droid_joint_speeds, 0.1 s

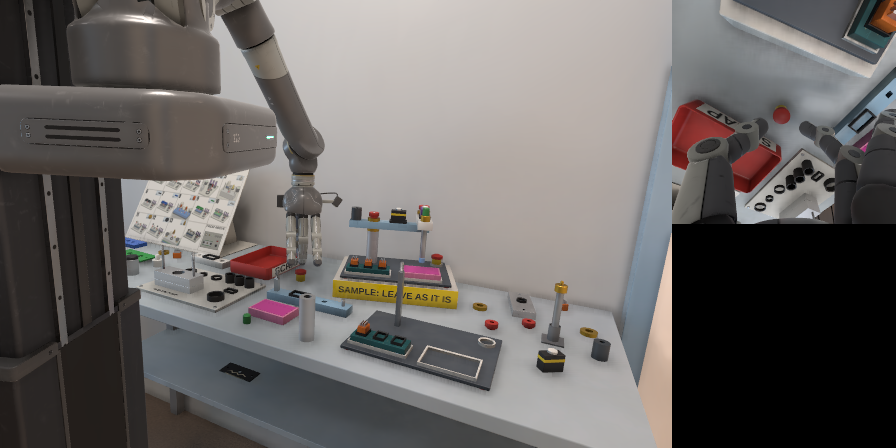R joints -101 65 -23 87 22 44 127, 118 579 74, 1 -6 -100, 25 -97 6, 42, tips 0 -34 176, 30 122 159, 0 31 178, -30 125 157. Torso joints 915. Base. Camera 319 -452 385, -11 97 -21, 99 12 4

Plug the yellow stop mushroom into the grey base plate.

[0.03, 0.19, 0.05, -0.11, 0.08, -0.10, 0.02, 0.73, 0.000, 0.000, 0.000, 0.000, 0.000, 0.000, 0.000, 0.000, 0.000, 0.000, 0.000, 0.000, 0.001, 0.000, 0.000, 0.00]
